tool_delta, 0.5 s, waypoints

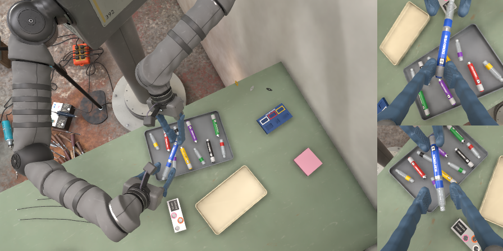R -82 820 58, 32 82 47, 93 -16 -35, 34. L -44 828 162, 21 81 -55, -84 43 32, 13. Camera 993, -1 97 24, 100 1 0

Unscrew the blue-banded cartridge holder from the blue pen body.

R500499520499500501466 L500500500500500500487
